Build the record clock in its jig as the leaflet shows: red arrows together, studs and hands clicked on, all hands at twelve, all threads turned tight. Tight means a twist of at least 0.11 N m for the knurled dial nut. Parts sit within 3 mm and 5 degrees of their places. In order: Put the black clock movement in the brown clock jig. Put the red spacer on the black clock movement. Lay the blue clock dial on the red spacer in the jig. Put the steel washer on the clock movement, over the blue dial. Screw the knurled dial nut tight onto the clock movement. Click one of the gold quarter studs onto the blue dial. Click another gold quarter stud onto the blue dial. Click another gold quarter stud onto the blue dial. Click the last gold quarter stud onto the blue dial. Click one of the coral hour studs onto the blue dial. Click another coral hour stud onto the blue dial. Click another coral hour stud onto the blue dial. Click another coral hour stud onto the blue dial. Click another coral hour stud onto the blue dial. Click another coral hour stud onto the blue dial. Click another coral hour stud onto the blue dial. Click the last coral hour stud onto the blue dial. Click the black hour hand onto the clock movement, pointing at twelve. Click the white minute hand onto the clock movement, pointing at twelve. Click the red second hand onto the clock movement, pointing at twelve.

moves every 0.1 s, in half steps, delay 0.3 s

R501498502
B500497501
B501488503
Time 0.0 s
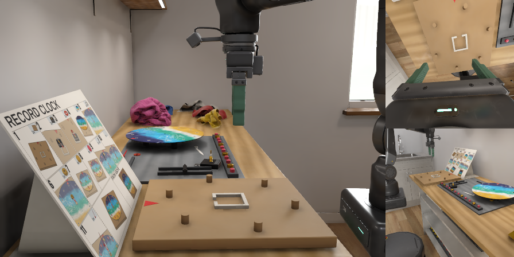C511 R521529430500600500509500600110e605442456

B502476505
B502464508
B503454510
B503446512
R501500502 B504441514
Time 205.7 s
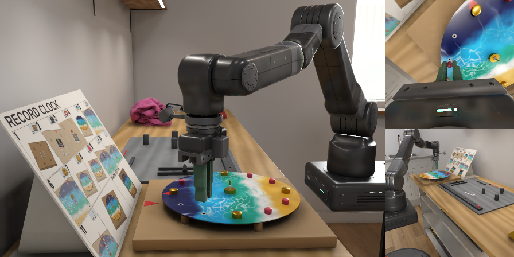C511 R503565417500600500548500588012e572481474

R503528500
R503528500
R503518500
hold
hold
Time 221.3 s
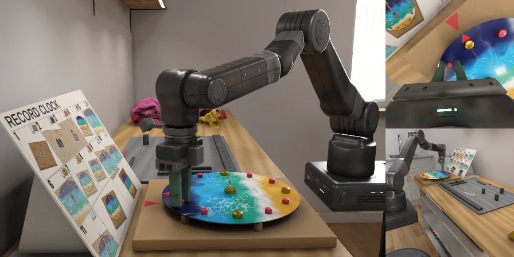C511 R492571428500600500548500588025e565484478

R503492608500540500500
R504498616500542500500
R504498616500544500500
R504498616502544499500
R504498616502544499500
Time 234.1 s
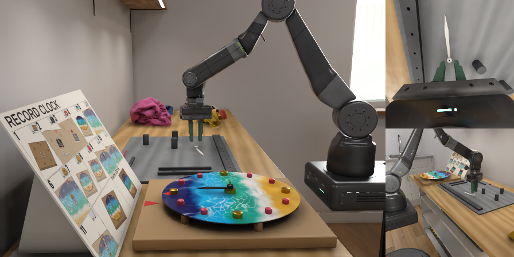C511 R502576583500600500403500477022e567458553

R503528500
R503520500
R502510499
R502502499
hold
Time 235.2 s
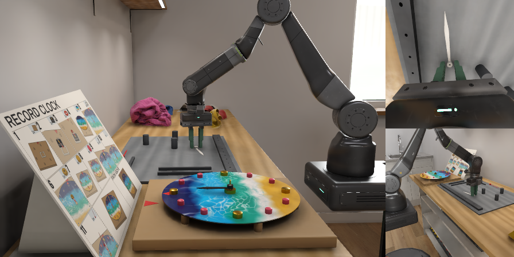C511 R502582583500600500403500476014e564461554

R502498499
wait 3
R502478499
R502454496
R504428486
R505410475
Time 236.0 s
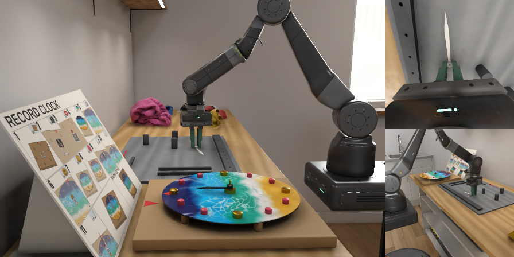C511 R502582583500600500403500476013e564461554

R508406450
R510418427500504500500
R510444417500528500500
R512470416500552500500
R514486403499556498500
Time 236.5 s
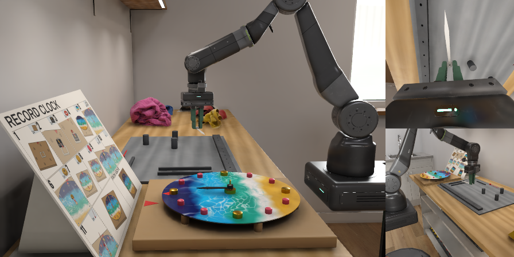C511 R503560575500600500403500477013e575453549

R515492388499552498500
R515498379500548500500
R515500379498546501500
R517498381498544501500
R517498381498544501500
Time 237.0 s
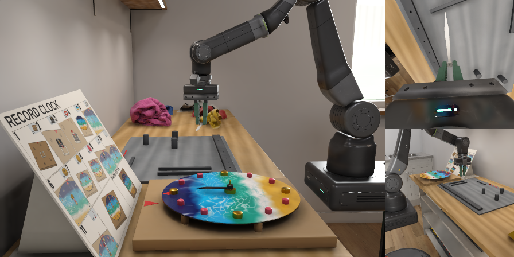C511 R506554547500600501402500521013e584448538

R517500378497544500500
R515500379497546500500
R515500379500546500500
R515500379500544500500
R515500379497544500500
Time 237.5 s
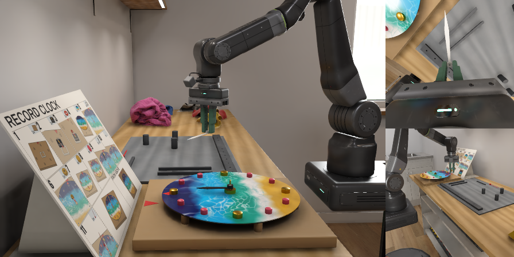C511 R510554514500600500420500560013e589447526

R515498379497546500500
R514498381498546501500
R514500381498544501500
R515500379497544500500
R515500382497544500500
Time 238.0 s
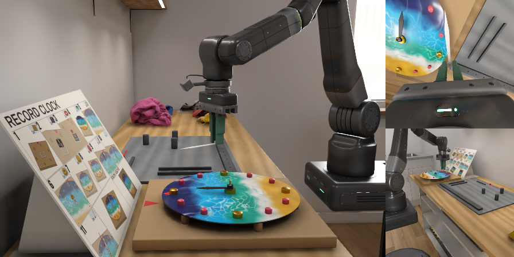C511 R515554480500600501453499588013e589449513

R514500393498542501500
R511504412498536501500
R507518448499520498500
R503530482499506498500
R500520497
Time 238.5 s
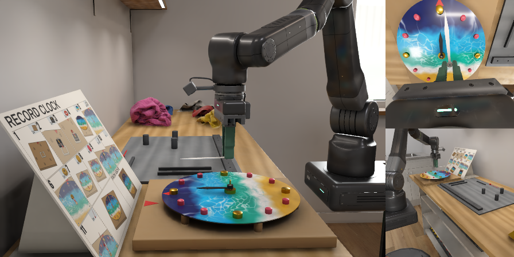C511 R518554448500600501492499600013e587455498

R503506500
hold
hold
hold
hold
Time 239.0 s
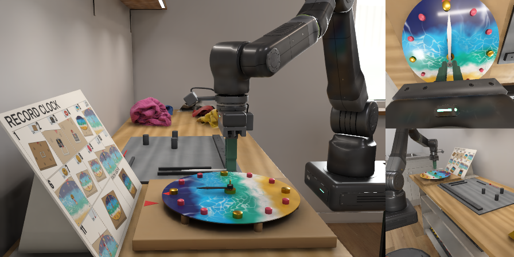C511 R519559443500600500498500600013e585459493

R501498504
R501498507
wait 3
R504508502500496500500
R504520502498492501500
R504524502498490501500
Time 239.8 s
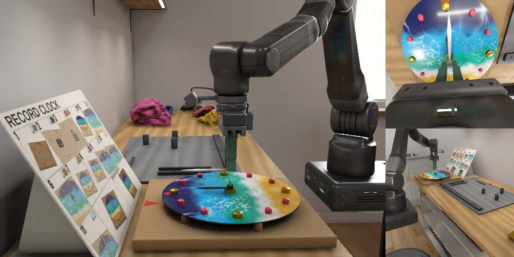C511 R519559444500600500498500600013e586459493

R503520503500492500500
R501514502500496500500
R501510502
hold
hold
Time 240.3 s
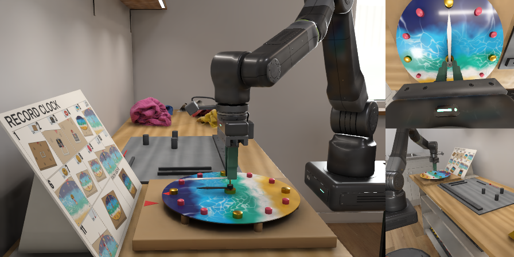C511 R519564444500600500491500600013e585460492

hold
hold
R504504502
R504510502
R503514503
R501514502
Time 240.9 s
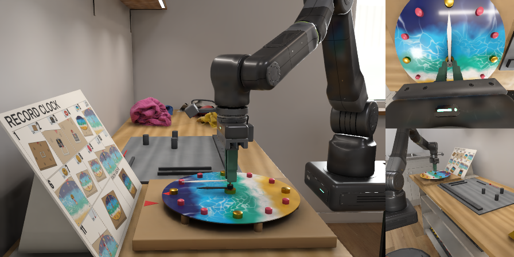C511 R519566444500600500491500600013e584460491

R501512502
R501518502
hold
hold
hold
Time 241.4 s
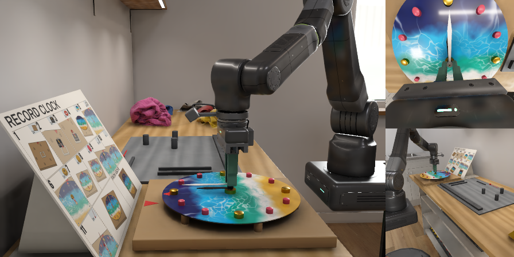C511 R519568444500600500491500600013e583461491

R503504503
R503496503
R503494503
hold
hold
hold
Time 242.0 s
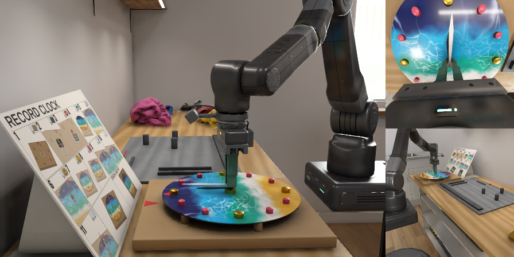C511 R519568444500600500491500600013e583461491

hold
R503496500500502500513
hold
R501496502500502500500
hold
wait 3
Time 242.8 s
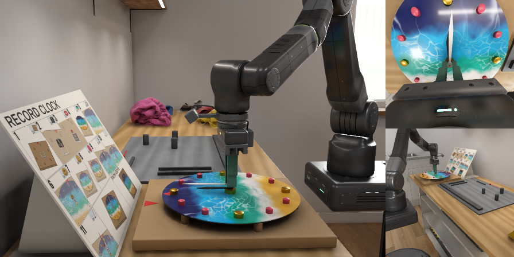C511 R519568444500600500492500600013e583461491

hold
R504478502
R503454503
R501426507
R495408517
R490402539
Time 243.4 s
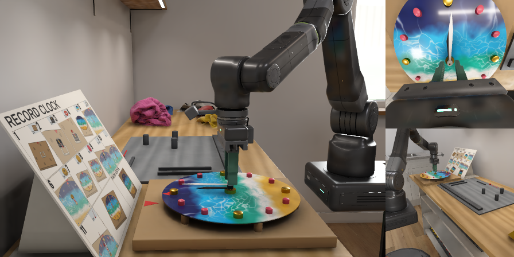C511 R519563444500600500493500600026e585460492

R483410558500504500496
R479434566500526500500
R479462569500550500500
R473480581500560500500
R470488596500560500500
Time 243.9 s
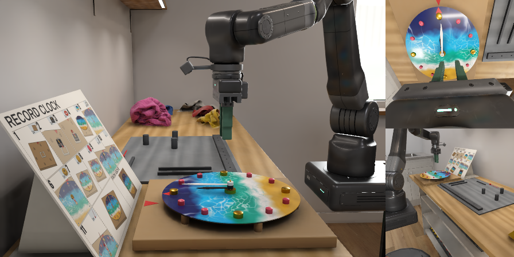C511 R516541453500600500496500600026e589453501

R466496607502560499500
R463498613502558499500
R462500616501556502500
R462498616501556502500
R462498616500558500500
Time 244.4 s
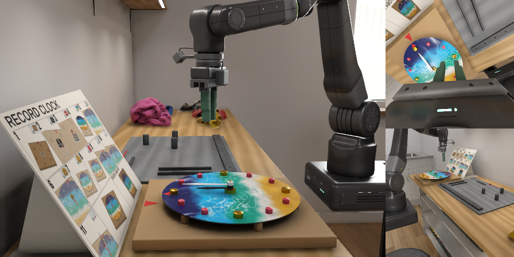C511 R506538482501600500555500583022e588449514

R462498616500558500500
R462498616501558502500
R459498611501558502500
R454498599500560500500
R447498587500558500500
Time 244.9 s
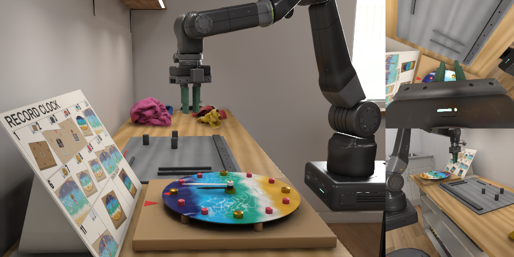C511 R496538510500600499589500546022e584449523

R432498581503536500500
R417500575503512500500
R404500562
R395500552
R392508541
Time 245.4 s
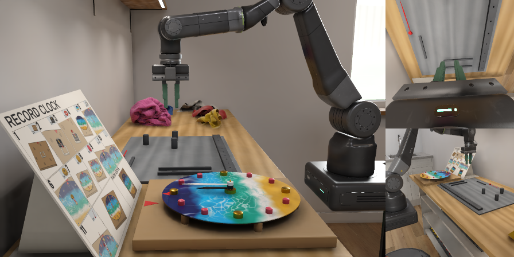C511 R479537536500600500600500503022e571455531

R395518536
R410532529
R430546521
R450556515
R466564512
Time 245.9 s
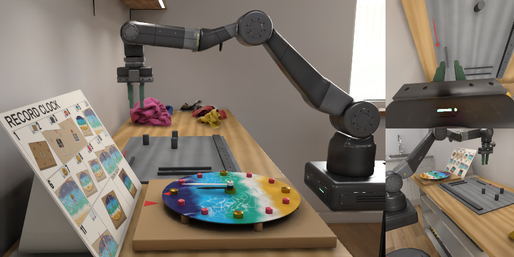C511 R448542549501600500600499503022e540484536

R478570508
R488574502
R497576500
R500572500
R503560500
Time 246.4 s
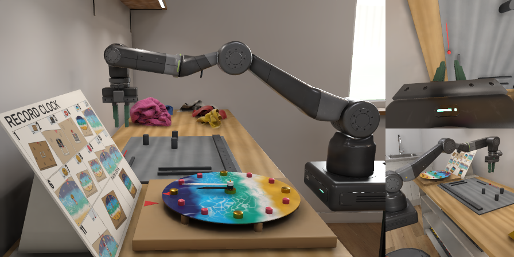C511 R439558552500600500600500503022e531499538

R503544500
R502520499
R502504499
hold
hold
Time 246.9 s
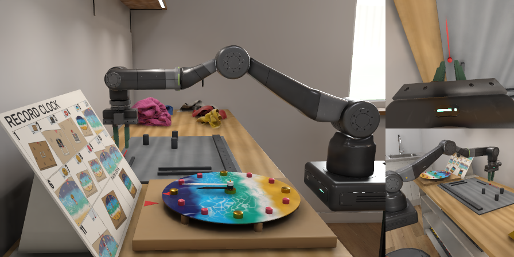C511 R438575552500600500600500503022e529503538

hold
hold
hold
R503498497
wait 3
R503516500
R503530500
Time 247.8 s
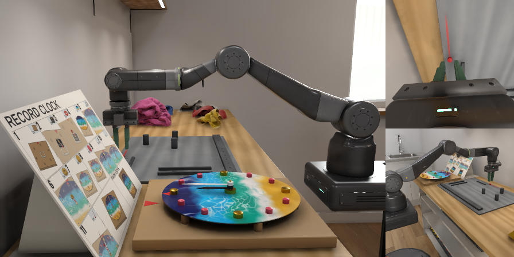C511 R439575552500600500600500503022e529502538

R503532500
R503522500
R503510500
hold
hold
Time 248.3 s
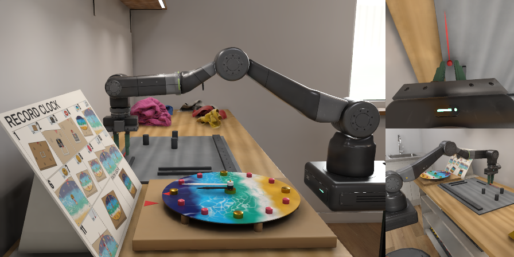C511 R439581552500600500600500503022e529504538

R503498500498500501486
hold
R503498500500500500500
R502498499
hold
hold
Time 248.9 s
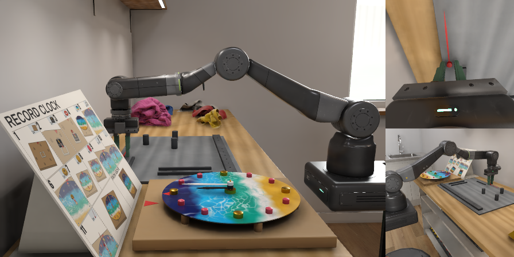C511 R439581552500600500600500503022e529503538

hold
hold
R503480500
R502456499
R507430492
R516414482
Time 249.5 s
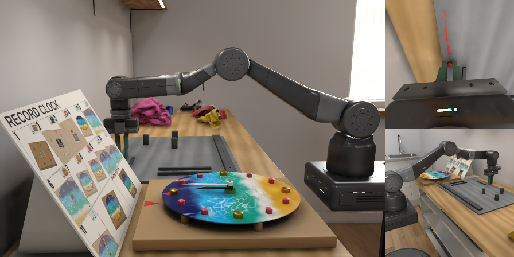C511 R439581552500600500600500503012e529504538

R529408463
R542416448500496500500
R551440436500476500500
R554464430500456500500
R559482421500450500500
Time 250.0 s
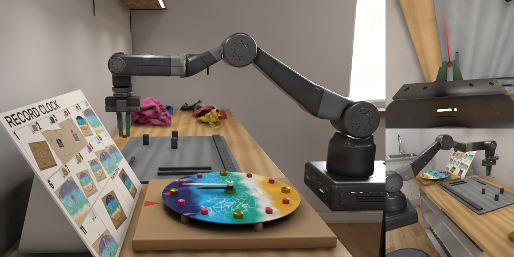C511 R445558544499600500600501504012e537489534

R565490411500454500500
R571496406500458497500
R571498406500460497500
R571498406500460500500
R571498406498462501500
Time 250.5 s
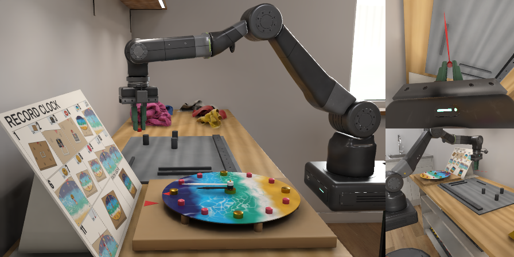C511 R459553524499600500591501542012e549474526

R571498406499462498500
R569498408499462498500
R569498408500462500500
R572498408500460500500
R571498406500460500500
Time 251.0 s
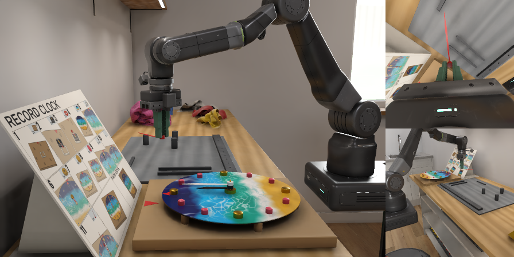C511 R481554495500600500566500575012e566462513

R569498408499462498500
R569496408499462498500
R572498408499462498500
R572498408498462501500
R569498411498462501500
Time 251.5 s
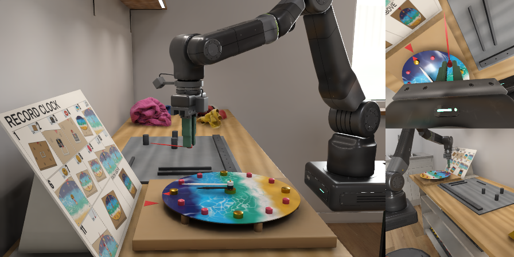C511 R500553469500600500534500594012e578458504

R563500418499464498500
R551506433499470498500
R531518462500482500500
R514528489
R504520499
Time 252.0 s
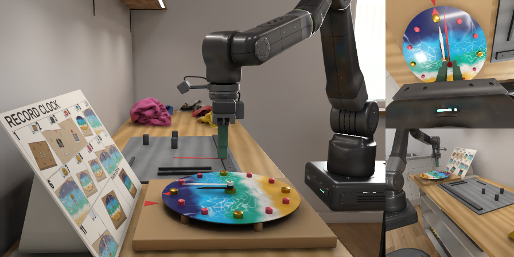C511 R516554447500600500502500600012e585457497

hold
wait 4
R501500504
hold
R500498503
hold
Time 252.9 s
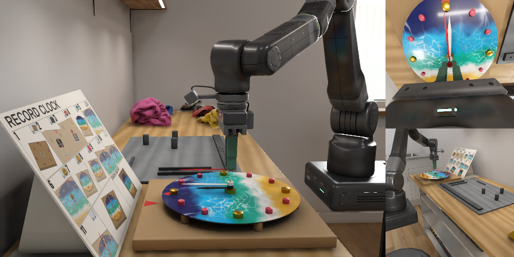C511 R519558444500600500497500600012e586458493

hold
R503514503
R503530503500502500500
R501530502
R501520502
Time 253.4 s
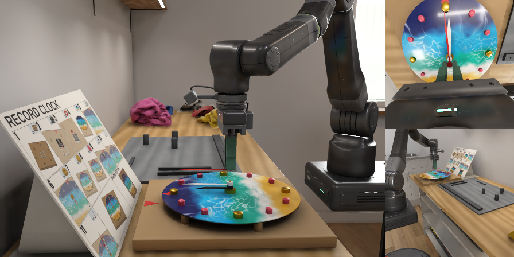C511 R519558444500600500498500600012e586458493

R504508502498500501500
R504502502
R501498502
hold
R501498502500500500510
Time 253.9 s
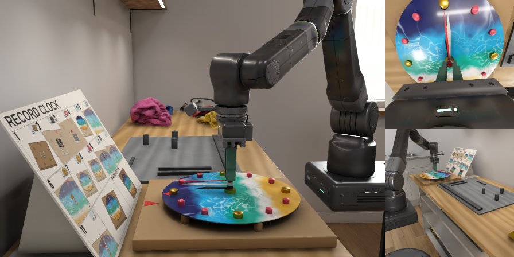C511 R519565444500600500498500600012e584460492

hold
hold
hold
R503496503
R503488503
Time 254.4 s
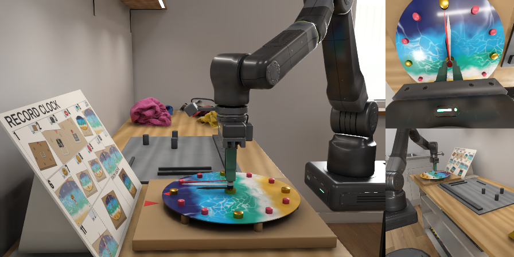C511 R519565444500600500498500600012e584460491

R503482503
R501486502
hold
hold
R503498500500500500478
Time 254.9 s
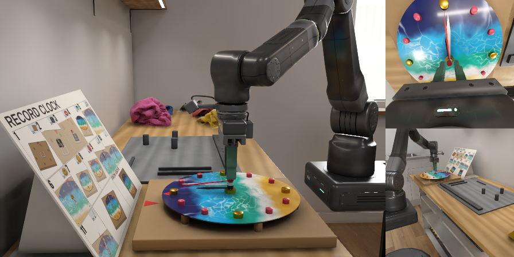C511 R519563444500600500498500600022e585459492

hold
hold
hold
hold
R503500503
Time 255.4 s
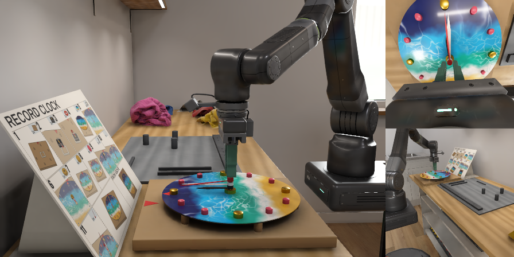C511 R519563444500600500498500600006e585459492

R501504502
R501506502
R501506502
hold
hold
R503508503
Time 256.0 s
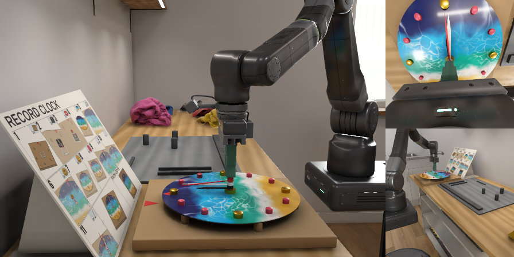C511 R519564444500600500498500600000e585460492

R503514503
R503518503
R503524503
hold
hold
R501514504
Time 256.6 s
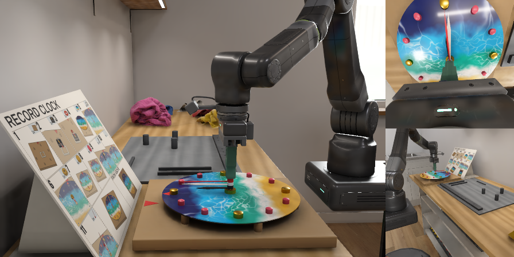C511 R519564444499600500498500600000e584460492

R501504504
R503496503
R503490503500500500524
R503488503
hold
hold
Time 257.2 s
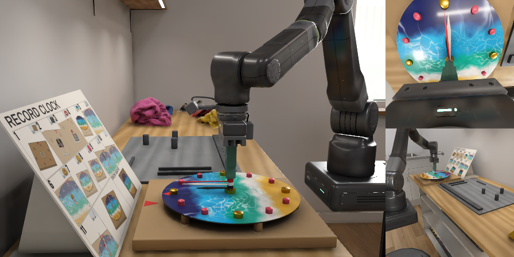C511 R519564444500600500498500600000e585460492

hold
R501498502
R501500502
R501508502
R500516503500500500484
R500512503
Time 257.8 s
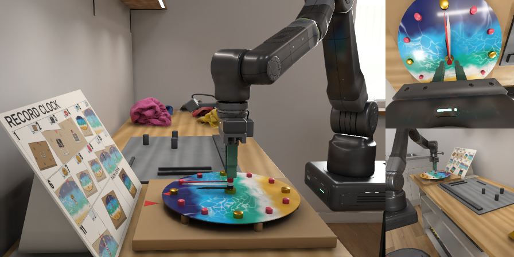C511 R519563444500600500498500600024e585459492

R501504502
hold
hold
hold
R503498503
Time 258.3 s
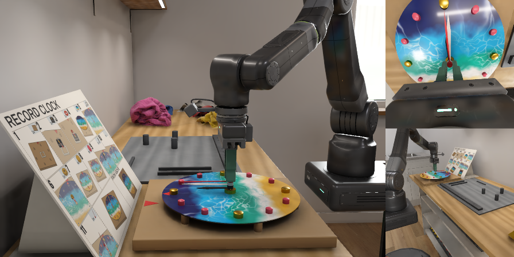C511 R519565444500600500498500600012e584460491

R503496503
hold
hold
hold
R501498502500500500513
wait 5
R504496502
R504482502
R503466503
R504446502
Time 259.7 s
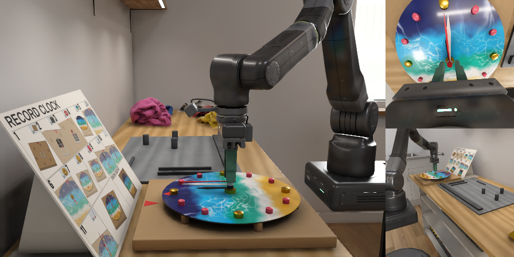C511 R519565444500600500498500600025e584460491

R511430501500500500540
R535424502500500500540
R557426503500500500540
R563436505500500500540
R559452503500500500540
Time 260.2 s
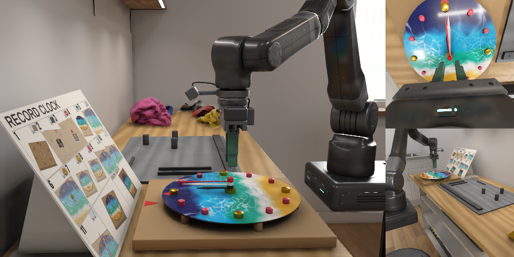C511 R521552444500600500498500600029e590455496

R547466503499500498530
R531478503
R515488503
hold
hold
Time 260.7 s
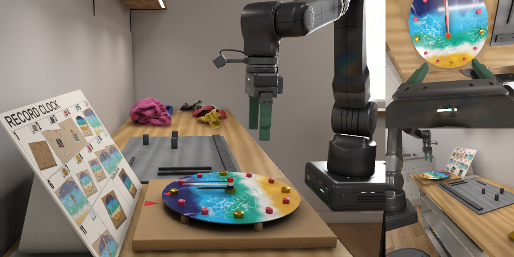C511 R535539444499600499498501600110e600449503

hold
hold
hold
hold
hold
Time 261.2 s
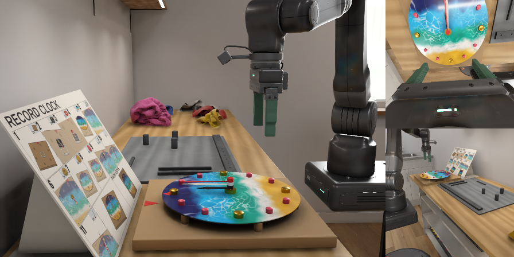C511 R537538445500600499498501600110e601448504

hold
hold
hold
hold
hold
